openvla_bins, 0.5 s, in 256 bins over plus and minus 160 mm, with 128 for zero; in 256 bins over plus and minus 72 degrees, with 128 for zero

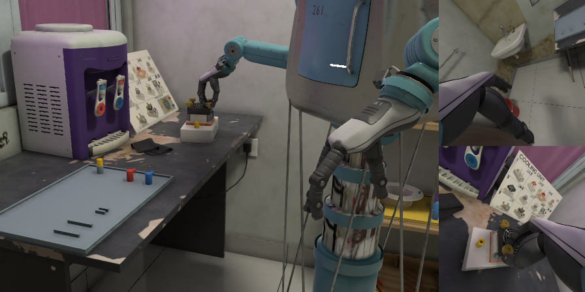R -35 -151 1518, -2 95 30, -75 -21 63, 17, tips 14 31 124, 24 64 125, 7 63 125. L 173 70 580, -2 95 31, 90 -12 42, 96, tips 15 12 123, 21 -106 124, 4 -106 125. Base. Camera 1163, 2 -95 -31

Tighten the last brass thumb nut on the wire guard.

128 128 129 126 224 159 5 128 128 128 128 127 128 127 127 127 128 128 128 128 128 128 255 128 128 128 128 128 128 128 128 128 128 128 128
